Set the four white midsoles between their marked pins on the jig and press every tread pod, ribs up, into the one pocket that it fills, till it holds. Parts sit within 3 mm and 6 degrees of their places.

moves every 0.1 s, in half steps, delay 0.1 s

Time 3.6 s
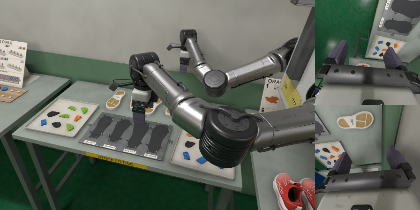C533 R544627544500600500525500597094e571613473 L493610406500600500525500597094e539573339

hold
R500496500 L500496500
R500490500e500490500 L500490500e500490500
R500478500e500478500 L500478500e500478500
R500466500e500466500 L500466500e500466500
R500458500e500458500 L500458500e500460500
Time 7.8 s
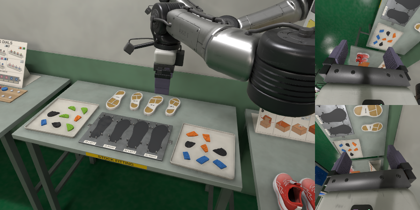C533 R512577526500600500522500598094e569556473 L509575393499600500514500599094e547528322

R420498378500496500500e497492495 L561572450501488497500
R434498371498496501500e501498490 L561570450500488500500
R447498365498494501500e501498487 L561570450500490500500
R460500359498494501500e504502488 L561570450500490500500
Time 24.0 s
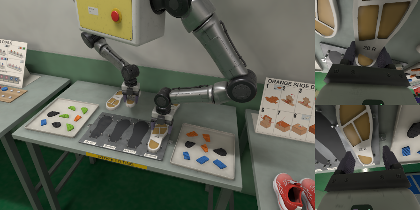C533 R514670459500600500596500473073e583590430 L469671518500600500599500490054e411597569

R559474549500508500500e536466512 L468502366500508500500e512546424
R557474547500506500500e533466512 L468504366499510502500e514544418
R559474549501506498500e532466511 L468508369499510502500e513542412
R554476545500508500500 L471514378500510500500e513536412
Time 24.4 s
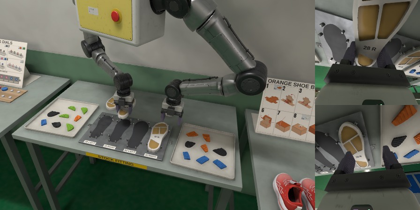C533 R526664469500600500595500469073e590583433 L462671490500600500599500483054e414606553

R547478540500506500500 L474518391500508500500e511530418
R536484529500504500500 L483518420500506500500e509520437
R523490520 L488514449e505512459
R510496510500502500500 L494510478
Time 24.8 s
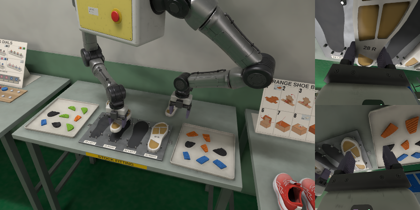C533 R536660477500600500594500465073e595577434 L457675468500600500597500478054e416612537

hold
hold
hold
L500514500
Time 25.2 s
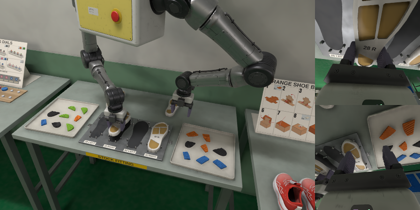C533 R537659478500600500593500464073e596577435 L456676465500600500597500477054e416613535

L500528500
L500532500
L500526500
L500522500
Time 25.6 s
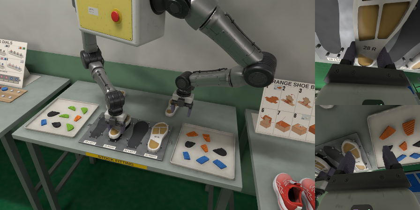C533 R537659478500600500593500464073e596577435 L456681466500600500597500477054e416613533

L500518500
L500514500
L500510500500500500512e507500500
L500506500
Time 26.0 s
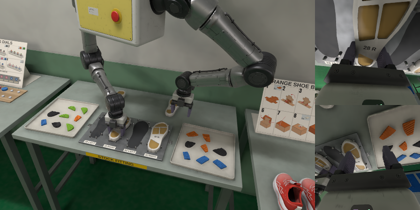C533 R537659478500600500593500464073e596577435 L456685466500600500597500477054e416614532

L500504500
hold
R500500500
L500500500
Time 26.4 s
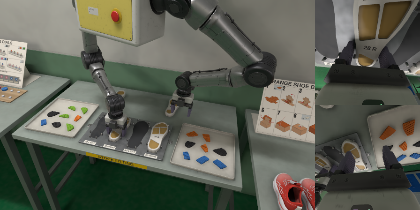C533 R537659478500600500593500464073e596577435 L456685465500600500597500477066e417614532

hold
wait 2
R504502498500502500500 L500480500
R508504496500506500500 L499462502500502500500
R513508492500510500500 L493450512500506500500
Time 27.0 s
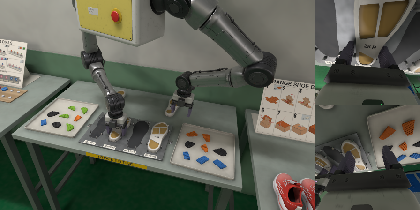C533 R538659478500600500593500463073e596576434 L456683465500600500597500477066e417614533

R518510489500514500500 L486454529500510500492e490488540
R522514487500518500500 L468464556500520500500e484478568
R526514485500520500500 L455476581500530500500e476468589
R527516488500520500500 L443488600500536500500e466456602
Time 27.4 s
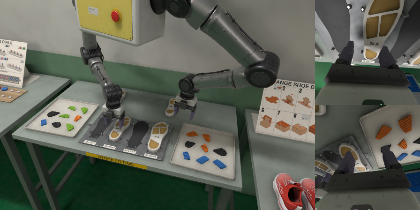C533 R542662476500600500588500453073e596575431 L452674473500600500594500467065e414611541

R528514486500520500500 L439494609500540500500e464446605
R526516485500522500500 L436496612502540501500e443438593
R528516483500522500500 L436498612502542501500e427432581
R525514484500520500500 L436498609500542500500e415426567
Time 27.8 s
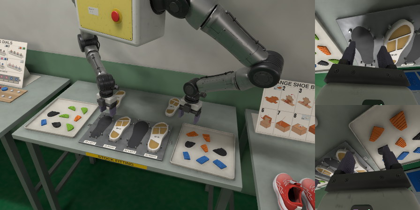C533 R548665473500600500580500440073e597573427 L440673495500600500582500442058e406601561

R526514485500520500500 L436498612500542500500e414422558
R528514486500520500500 L436498612500540500500e420418550
R526516485500520500500 L436498612500540500500e421416539
R528516486500520500500 L438498611500540500500e426416529
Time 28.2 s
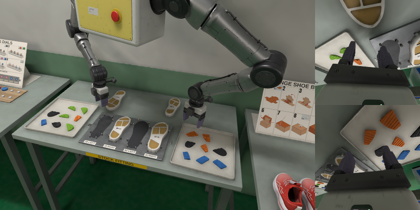C533 R553668470500600500571500430073e597571424 L426672518500600500561500421058e389585574

R526516485500520500500 L436498612500542500500e430416523
R526514485498520499500 L440498605500540500500e447424521
R522512487500518500500 L448498593502534501500e454436511
R516508492500512500500 L463500567502524501500e468458503
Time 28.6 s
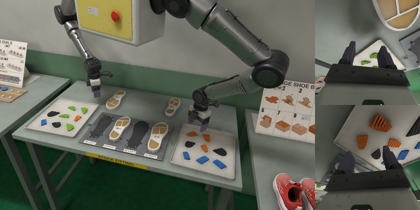C533 R558671467500600500560500420073e597570421 L414672540500600500537500407058e375568579

R510504493500508500500 L475500544500516500500e480472503
R505502496 L488500519e495488504
hold
hold
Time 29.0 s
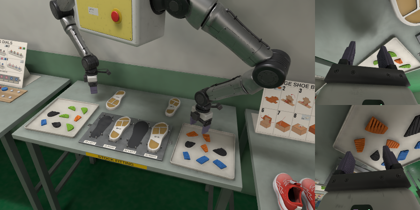C533 R560672466500600500556500417073e597569420 L409672548500600500527500404058e371561580

hold
B500500501
B500501507
B499504519
B497507534
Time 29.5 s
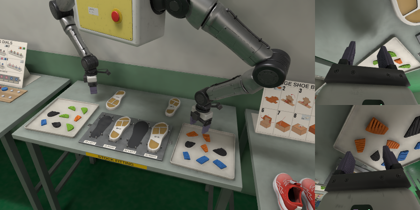C533 R560672467500600500557500418073e597569421 L409672547500600500529500404058e370561580

B496510548
B497512559
B497514568
B496516575
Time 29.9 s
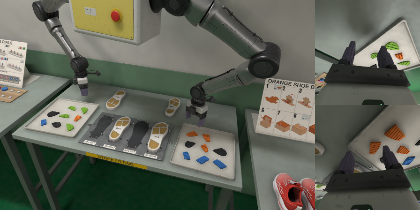C533 R556672481500600500568500427073e599569438 L394672539500600500542500409058e354561568

L499500499500502500500 B497517579
B498517579
B499517576
B500515571
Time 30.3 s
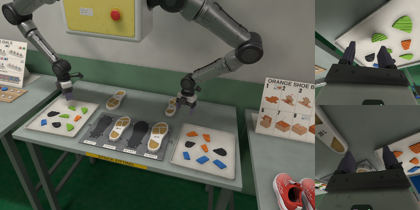C533 R545672504500600500583500444073e597569470 L374672525500600500560500420058e329561543

B501514564
B501511553
B501508541
B501505527
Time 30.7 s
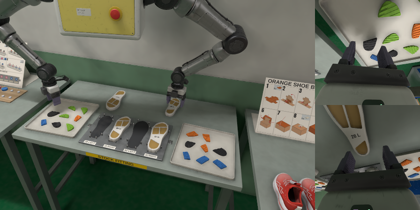C533 R533672520500600500591500459073e590569498 L362672511500600500573500432058e313561520

hold
hold
hold
hold
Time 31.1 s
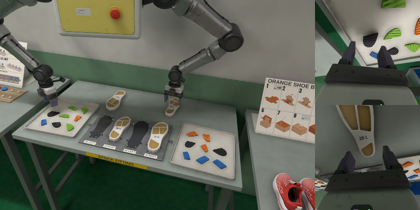C533 R531672523500600500593500462073e587569505 L360672508500600500575500434058e310561514

hold
R496510508500498500500
R494520513500496500500
R491534512
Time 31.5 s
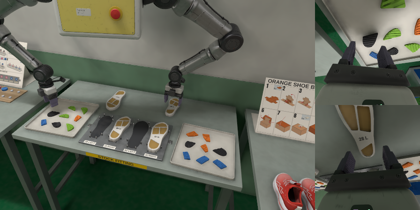C533 R531673523500600500593500463073e587569505 L360672508500600500575500434058e310561514

R496542506
R500548500
R500546500
R500540500
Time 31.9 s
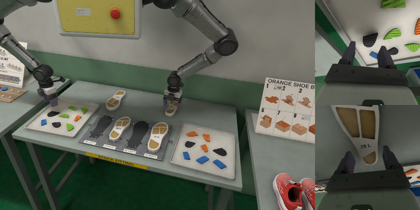C533 R530682524500600500593500464073e583575506 L360672508500600500575500434058e310561514

R500532500500500500465
R500520500
R500510500
hold
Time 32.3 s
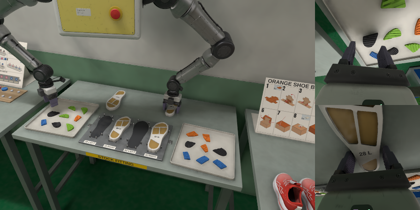C533 R530688525500600500593500464073e580579507 L360672508500600500575500434058e310561514

hold
hold
hold
hold
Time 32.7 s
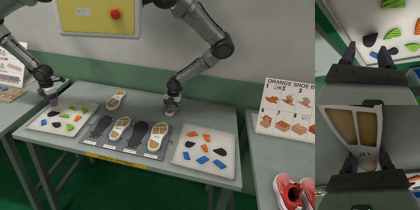C533 R530688525500600500593500464054e580579507 L360672508500600500575500434058e310561514

hold
R500480500
R497458499
R489436493e525466499
R474428486
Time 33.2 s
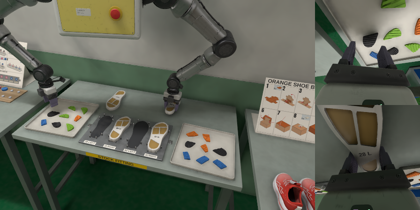C533 R530682524500600500593500464054e581577506 L360672508500600500575500434058e310561514

R443440472500498500500
R415462454500496500500
R394482443
R385490440500498500500e446566498
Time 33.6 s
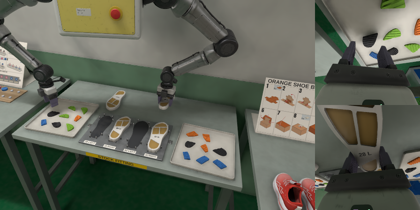C533 R517672517500600500594500465054e583576505 L360672508500600500575500434058e310561514

R382496438500496500500e434572500
R382498438e426574495
R383498436500498500500e419574487
R386498437500498500500e413572483
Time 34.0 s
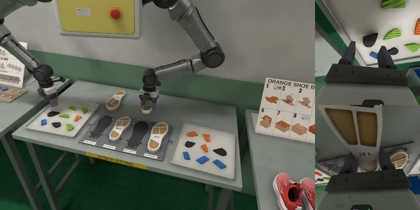C533 R493671505500600500594500467054e570590504 L360672508500600500575500434058e310561514

R384500438500496500500e406570481
R384500438e400564477
R382500438500496500500e395556474
R384502438e391550469
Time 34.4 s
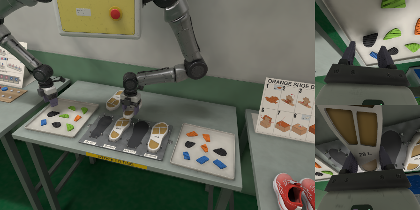C533 R469671492500600500595500469054e551604501 L360672508500600500575500434058e310561514

R384504438e388544466
R384506438501498502500e387536464
R392510441501496502500e392526465
R403516448e400516466
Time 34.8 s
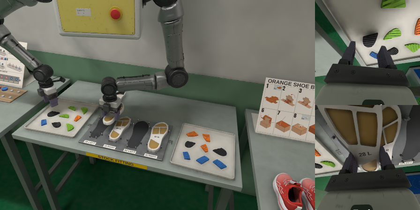C533 R445672479500600500596500471054e528613494 L360672508500600500575500434058e310561514

R431518461498498501500e427508473
R455516476e451504484
R481508490
R495502498
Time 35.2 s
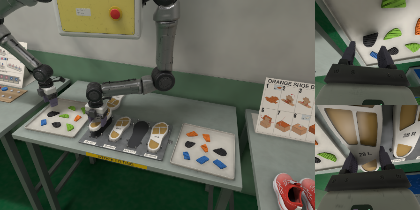C533 R432676472500600500596500472054e512616488 L360672508500600500575500434058e310561514

hold
hold
hold
R503516501
R503532501502500499500
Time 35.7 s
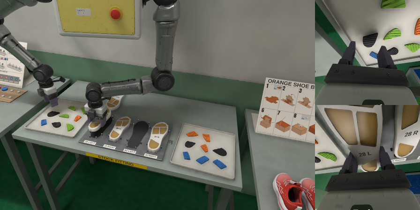C533 R432676472500600500596500472054e511616488 L360672508500600500575500434058e310561514

R503536501
R500526500
R501520502
R500518500
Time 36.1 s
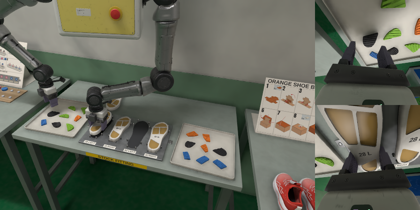C533 R432682472500600500596500472054e510616487 L360672508500600500575500434058e310561514

R498514501
R497510499500500500512
R498506501
R498506501
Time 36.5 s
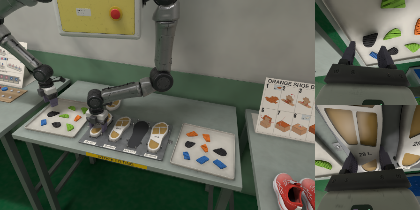C533 R433685472500600500596500472054e509616487 L360672508500600500575500434058e310561514

R498502501
hold
hold
hold
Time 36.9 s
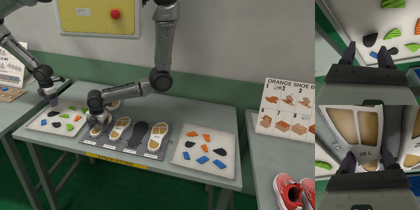C533 R432686472500600500596500472066e509616487 L360672508500600500575500434058e310561514

hold
R500480500e503500509
R501462502500500500513
R502450516
R505454532
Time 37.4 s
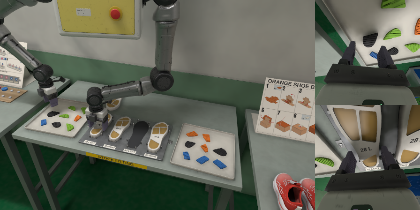C533 R432680473500600500596500472066e510616488 L360672508500600500575500434058e310561514

R510464564
R515478595e523494558
R519488617e523490570
R518494627e522486573
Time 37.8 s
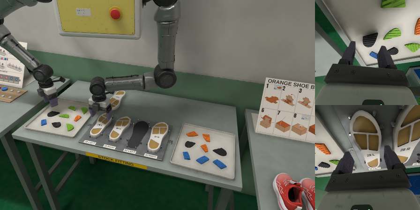C533 R435674487500600500596500472079e514615495 L360672508500600500575500434058e310561514

R518498627e519484570
R519500629e517482570
R521500629e516480567
R520500631500502500500e511478566
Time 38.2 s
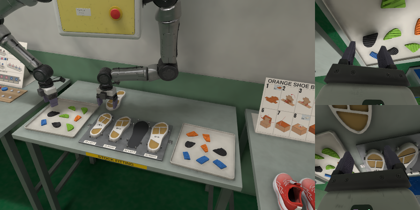C533 R439673514500600500596500472079e518612509 L360672508500600500575500434058e310561514

R519500629e508478563
R519502629e503476561
R520502620e501476555
R518502608e496476548
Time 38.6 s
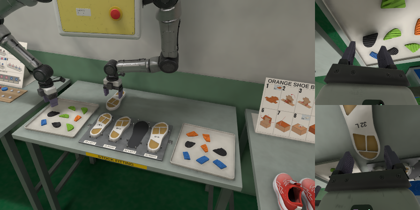C533 R443673540500600500596500471079e520608523 L360672508500600500575500434058e310561514

R512502581e496484536
R508500550e496490523
R503500520
R500500506
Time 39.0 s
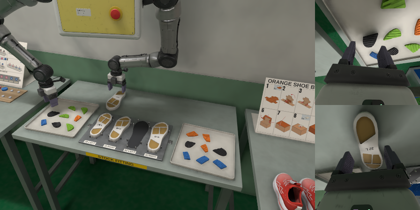C533 R445674555500600500596500471079e519604530 L360672508500600500575500434058e310561514

hold
hold
R503522501
R505542502
R504552501
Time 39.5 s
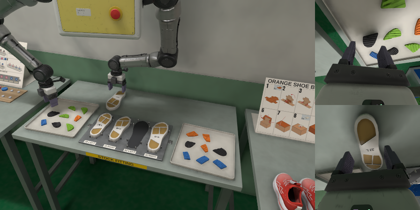C533 R445675555500600500596500471079e519604530 L360672508500600500575500434058e310561514

R500548500
R500542500
R500532500500502500466
R500518500
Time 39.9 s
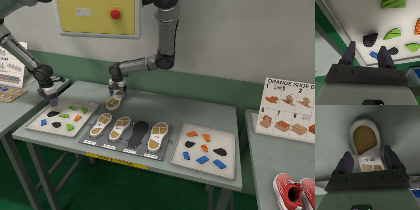C533 R446685555500600500596500471079e515605528 L360672508500600500575500434058e310561514

R501510502
hold
hold
hold
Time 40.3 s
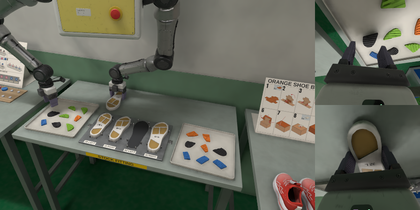C533 R446688556500600500595500470065e514606528 L360672508500600500575500434058e310561514

hold
hold
hold
R500480500
R501458497500498500500e524492513
